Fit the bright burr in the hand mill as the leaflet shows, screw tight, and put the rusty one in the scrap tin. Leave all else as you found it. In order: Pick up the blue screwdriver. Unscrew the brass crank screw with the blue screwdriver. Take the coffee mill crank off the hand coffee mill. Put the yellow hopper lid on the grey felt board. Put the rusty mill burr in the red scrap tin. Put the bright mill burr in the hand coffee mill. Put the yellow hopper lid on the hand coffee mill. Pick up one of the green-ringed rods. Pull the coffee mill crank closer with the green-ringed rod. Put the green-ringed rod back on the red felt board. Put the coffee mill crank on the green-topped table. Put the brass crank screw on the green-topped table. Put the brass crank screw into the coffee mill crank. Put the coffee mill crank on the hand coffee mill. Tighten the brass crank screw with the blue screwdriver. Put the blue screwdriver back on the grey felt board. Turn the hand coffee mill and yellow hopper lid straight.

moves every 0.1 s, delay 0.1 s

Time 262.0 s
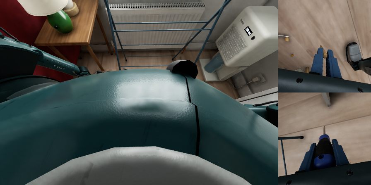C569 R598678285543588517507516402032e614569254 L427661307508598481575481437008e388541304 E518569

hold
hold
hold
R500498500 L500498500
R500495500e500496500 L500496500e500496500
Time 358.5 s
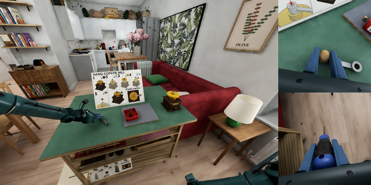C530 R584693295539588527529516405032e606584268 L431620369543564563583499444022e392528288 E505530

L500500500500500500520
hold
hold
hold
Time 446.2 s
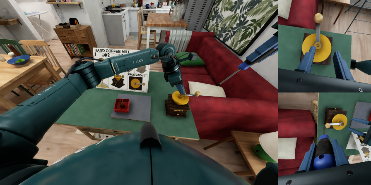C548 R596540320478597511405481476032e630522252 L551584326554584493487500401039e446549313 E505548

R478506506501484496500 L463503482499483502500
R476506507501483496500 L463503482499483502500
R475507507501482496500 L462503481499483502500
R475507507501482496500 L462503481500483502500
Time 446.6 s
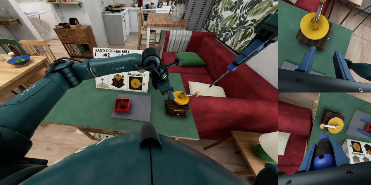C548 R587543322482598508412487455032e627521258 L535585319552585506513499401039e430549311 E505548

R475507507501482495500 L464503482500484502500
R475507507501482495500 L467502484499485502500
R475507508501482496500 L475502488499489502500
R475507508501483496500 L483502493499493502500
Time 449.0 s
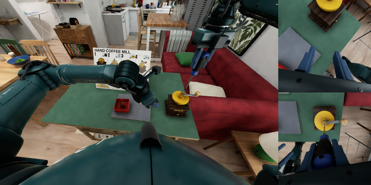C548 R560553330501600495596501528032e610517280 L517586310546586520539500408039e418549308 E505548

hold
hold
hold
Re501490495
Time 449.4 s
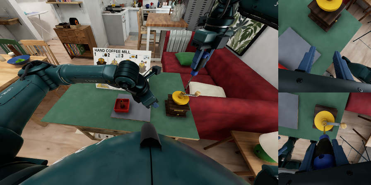C548 R560553330501600494595501532032e610517280 L517586310546586520539500408039e418549308 E505548

Re500481492
Re499475490
Re498477491
Re497480492
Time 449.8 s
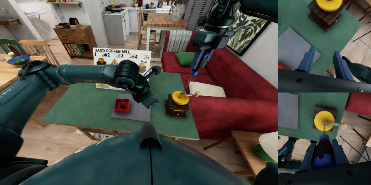C548 R560553330501600494595501532032e610509277 L517586310546586520539500408039e418549308 E505548

Re496480492
hold
Re499494497
R501500500
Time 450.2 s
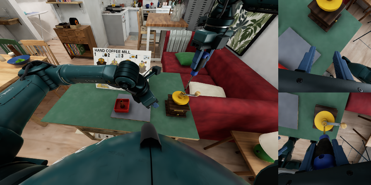C548 R560553330501600494595501532032e608503276 L517586310546586520539500408039e418549308 E505548

hold
hold
R500502501501501501500
R500505501
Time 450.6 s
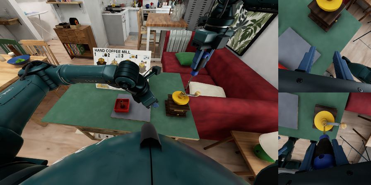C548 R560553330501600495595501531032e608503275 L517586310546586520539500408039e418549308 E505548

R500507501501502500500
R500509501501502500500
R501507501
R501505500
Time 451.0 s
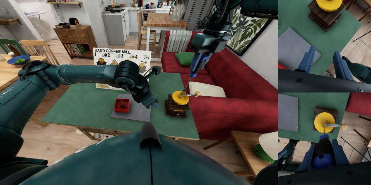C548 R560557330500600496596501529032e609505275 L517586310546586520539500408039e418549308 E505548

hold
hold
hold
R500501500
R500503500
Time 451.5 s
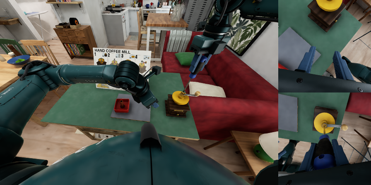C548 R560557330500600496596501529032e609505275 L517586310546586520539500408039e418549308 E505548

R500504499
R500504499
R500504500500511500500
R499505500500529500500
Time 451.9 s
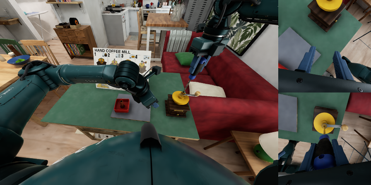C548 R560559330500600496597500524032e610506275 L517586310546586520539500408039e418549308 E505548

R499505500499543501500
R499505500499547501500
R500505501499548501500
R499505500499548501500
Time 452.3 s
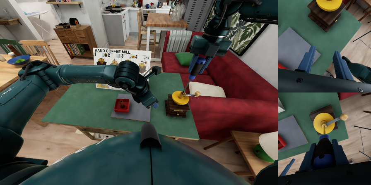C548 R560559330499600497592500461032e610504275 L517586310546586520539500408039e418549308 E505548

R499504501499549502500
R499504501500548502500
R499503501500548502500
R499503501500548501500
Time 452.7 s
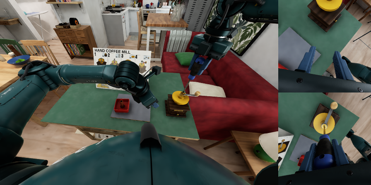C548 R560559330496600498546500411032e610503273 L517586310546586520539500408039e418549309 E505548

R499504501500548502500
R499504501500548502500
R500503502500548502500
R500504502500548501500
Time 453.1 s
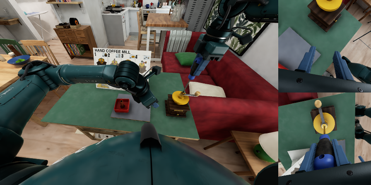C548 R560559330496600501478500402032e610501272 L517586310546586520539500408039e418549309 E505548

R499504502500549501500
R500503501500549501500
R500503501500548501500
R500504502500548501500
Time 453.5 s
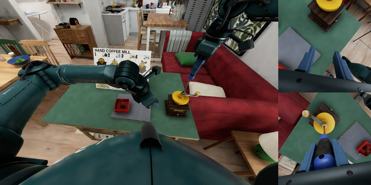C548 R560559330497600503420500439032e609498271 L517586310546586520539500408039e418549308 E505548

R500504502500548501500
R500503501500548501500
R500504501500548501500
R500504501500548501500
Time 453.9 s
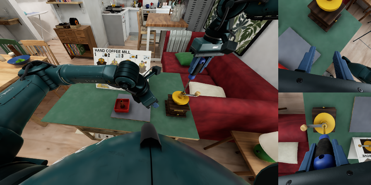C548 R560559330500600504400500504032e607495270 L517586310546586520539500408039e418549309 E505548

R500503501500548501500
R500503501500548501500
R500504501500548501500
R500504501500549501500
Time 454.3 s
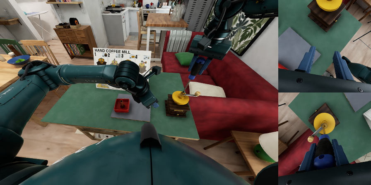C548 R561559330503600503426500567032e604491270 L517586310546586520539500408039e418549309 E505548

R500504501500549501500
R500504501500548501500
R500503501500547501500
R500503501500534500500
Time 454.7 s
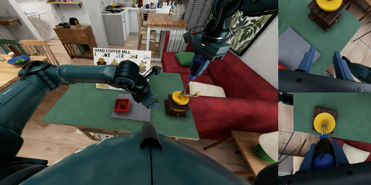C548 R561559330504600500486500599032e600487270 L517586310546586520539500408039e418549309 E505548

R500503501501516500500
hold
hold
R501498501500500500500
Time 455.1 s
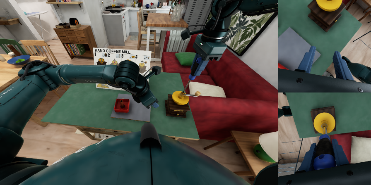C548 R561559330504600500500500600032e599487270 L517586310546586520539500408039e418549309 E505548

R500496501500496500500e507507501
R500496501501477500500e519522505
R500498501501456500500e524532507
R501500501501446499500
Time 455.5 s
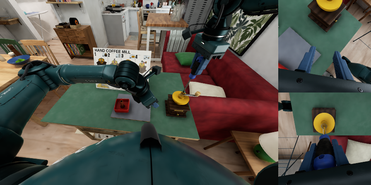C548 R561558330504600502468500595032e605494271 L517586310546586520539500408039e418549308 E505548

R500500501501443499500
R499499500501443499500
R499500500501443499500
R500500501502443499500e507509499
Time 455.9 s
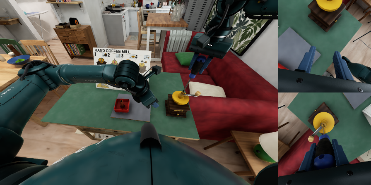C548 R561558330502600505408500540032e610500272 L517586310546586520539500408039e418548308 E505548

R499500501502443499500
R499500500501443499500
R499500499501443499500
R500500500501443499500e504508501
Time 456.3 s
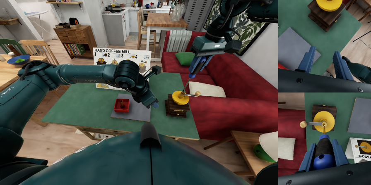C548 R560558331498600507409500459032e613505272 L517586310546586520539500408039e418548308 E505548

R500500500501443499500
R499500499501443499500
R499500499501443499500
R500500500502443499500e501506503
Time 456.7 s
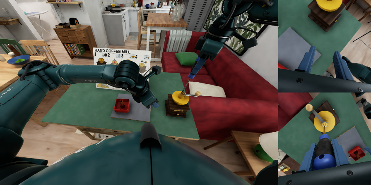C548 R560558330494600504469502405032e614509273 L517586310546586520539500408039e418549308 E505548

R500500500502443499500
R500500499501443499500
R500500499501443498500e497502504
R500500499501443498500
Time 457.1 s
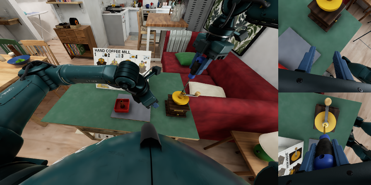C548 R560558330494600500549503413032e613511274 L517587310546586520539500408039e418549308 E505548

R500499499501442499500
R500500499501442499500e498504505
R500501500501443499500
R500500500501443499500
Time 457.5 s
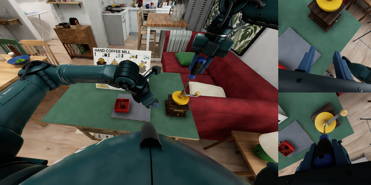C548 R560558330496600497598503478032e612513276 L517587310546586520539500408039e418549308 E505548

R501500500501447499500e498505504
R501500500501466499500
hold
R500499500500498500500
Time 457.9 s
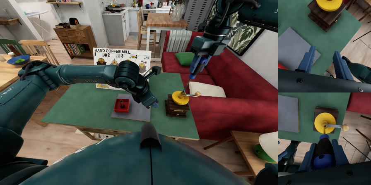C548 R560558330499600496596502529032e612514277 L517586310546586520539500408039e418549308 E505548

hold
R500500500
hold
R500500500500500499500
R500500501499499498500
R499503501499500498500
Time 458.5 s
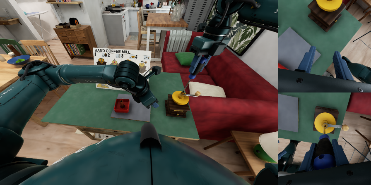C548 R560558330500600496596501529032e611514278 L517586310546586520539500408039e418549308 E505548

R499507500499504499500
R500506499500523500500
R500504500500544501500e502496496
R500504501499555501500e502495495
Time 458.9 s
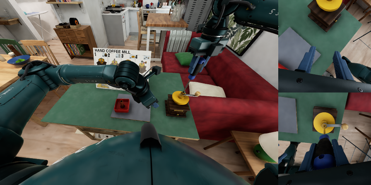C548 R560559330500600496600500508032e611513278 L517586310546586520539500408039e418549309 E505548

R499503501499557501500e502496496
R499503500500558501500
R499503500500558501500
R499503501500558501500e503495494
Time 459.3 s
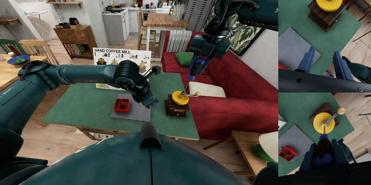C548 R560559330497600497573500432032e612511276 L517586310546586520539500408039e418549309 E505548

R499503502500558501500
R499503502500558501500e502493494
R499503502501557502500
R500503502501557501500
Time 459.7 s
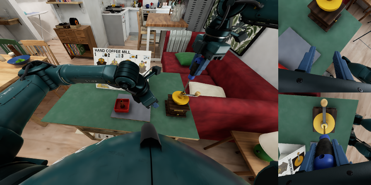C548 R560559331496600500499500400032e612508274 L517586310546586520539500408039e418549309 E505548

R500503502501558501500e500491494
R500503502501558501500
R500503502501558501500
R501503502501558501500
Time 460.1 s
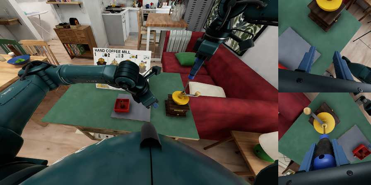C548 R560559331498600503425501434032e612504273 L517586310546586520539500408039e418549309 E505548

R501503501501558501500e496489497
R500503501501558500500
R500503501501558500500
R501503501501558501500
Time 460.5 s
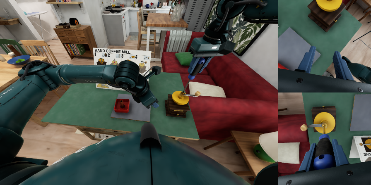C548 R560559331502600505401501511032e609500272 L517586310546586520539500408039e418549309 E505548

R501503501501558501500e492488499
R501503501501558501500
R500503501500558500500
R500503501500558500500e495498503
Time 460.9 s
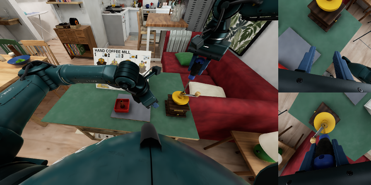C548 R561560330505600502442501581032e606495272 L517586310546586520539500408039e418549309 E505548

R500502501501554501500
R501499501501534501500
R500495502501510500500
R500495502501480500500
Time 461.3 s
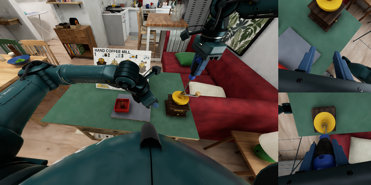C548 R561559330505600499498502600032e604495273 L517586310546586520539500408039e418549308 E505548

R500496501502456500500
R500500500501445500500
R500500501500443499500
R499500500500443499500e507509500
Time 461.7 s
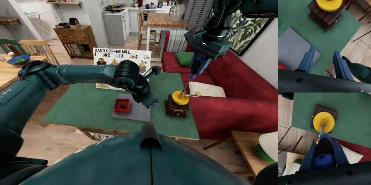C548 R560558331504600503441500581032e608499273 L517586310546586520539500408039e418549308 E505548

R499500500500443499500
R499500500501443500500
R500500500500443500500e507511500
R500500500500443500500
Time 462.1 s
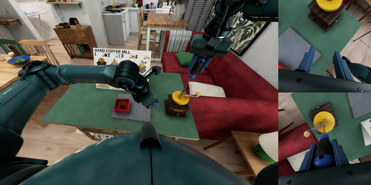C548 R560558331501600506401500510032e611503272 L517586310546586520539500408039e418549308 E505548

R499500500500443499500
R499500500501443499500e503507501
R499500500500443500500
R499500499500443500500
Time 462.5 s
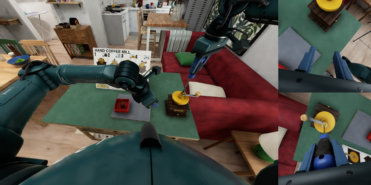C548 R560558331497600505426501433032e612507273 L517586310546586520539500408039e418549308 E505548

R500500499500443500500
R500500499501443500500e501507503
R500500499500443499500e498501503
R500499499500442499500
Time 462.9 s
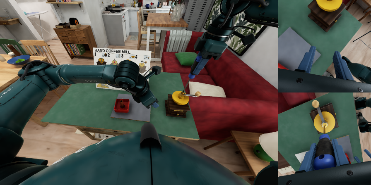C548 R560558330495600501499501400032e613510274 L517586310546586520539500408039e418549308 E505548

R500499500500442500500e497503505
R500501500500443500500
R500501499501443499500
R500500499501443499500
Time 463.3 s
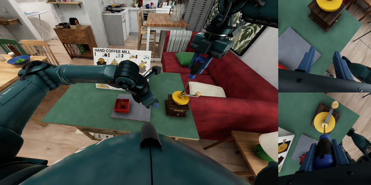C548 R560558330496600497574500432032e612512277 L517586310546586520539500408039e418549308 E505548

R501500499500443500500e498504504
R501500500500443500500
R500500500500446499500
R500499500500466499500
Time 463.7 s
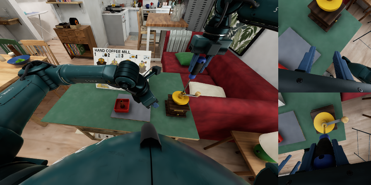C548 R560558330500600495600501509032e611514278 L517586310546586520539500408039e418549308 E505548

R500499500500487500500
hold
hold
R500500499500500500500
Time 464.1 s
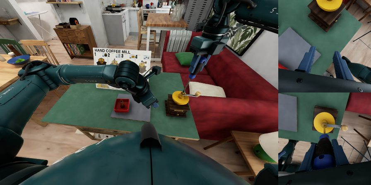C548 R560558330501600495596500529032e611515279 L517586310546586520539500408039e418549308 E505548

R500501498
R501504498
R501507499500504500500
R500506500500523500500e501498498
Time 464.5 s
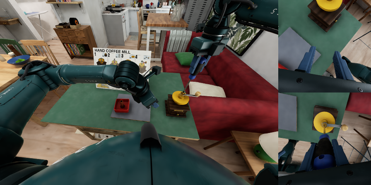C548 R560559330501600495596500529032e612515278 L517586310546586520539500408039e418549308 E505548

R499505501499544501500e502496496
R499504501499555501500e503496495
R499504501499558501500e503497495
R499504501500558502500e504497494
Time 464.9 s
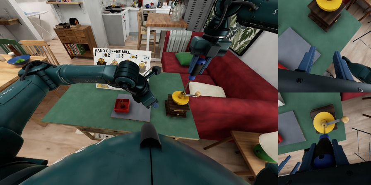C548 R560559330498600496595501468032e612513277 L517586310546586520539500408039e418549308 E505548

R499503501500558502500e505497493
R499503501500558502500
R499503502500558502500
R499503502500558502500e503494493
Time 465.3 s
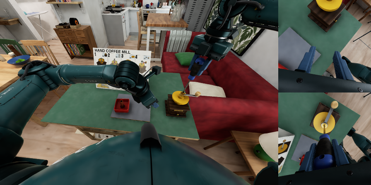C548 R560559330495600499539502408032e613511275 L517586310546586520539500408039e418549308 E505548

R499503502500558502500
R500503502501558502500
R500503502501558502500e501493495
R500503502501558502500
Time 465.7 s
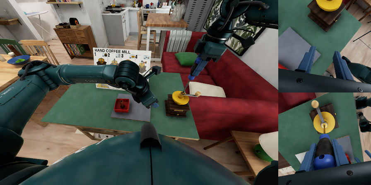C548 R560559330495600504458502409032e614508272 L517586310546586520539500408039e418549309 E505548

R500503502501558501500
R501503502501558501500e496490498
R501503502500558502500
R501503502501558501500
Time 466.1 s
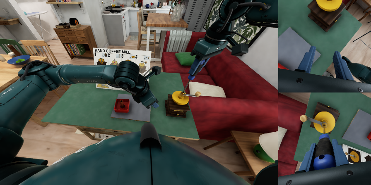C548 R560560330499600507405501470032e612504272 L517586310546586520539500408039e418549309 E505548

R501503501501557501500e493489500
R501503501501557501500
R501503501500558501500
R501503501500559501500e491489501
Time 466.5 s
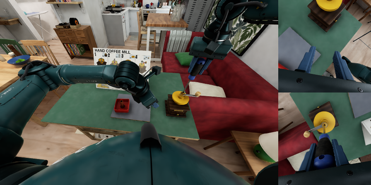C548 R561560330504600506413501550032e609500272 L517586310546586520539500408039e418549309 E505548

R501503501500558501500
R500503501501558501500
R500502501501554501500
R500499501501535501500e494492499
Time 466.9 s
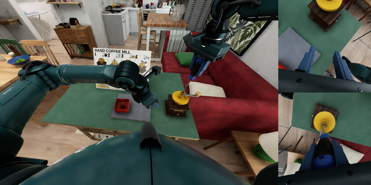C548 R561560330507600501479500598032e605495272 L517586310546586520539500408039e418549309 E505548

R500496501501510500500
R500495502501480500500
R500496502502456499500
R500499500501445499500
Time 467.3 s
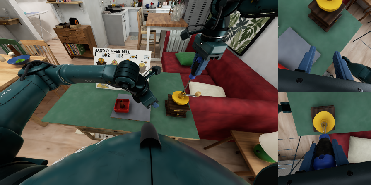C548 R561558330506600502478500598032e606496272 L517586310546586520539500408039e418549308 E505548

R500500500500443499500e509509498
R500500501500443499500
R499500501501443499500
R499500501501443499500
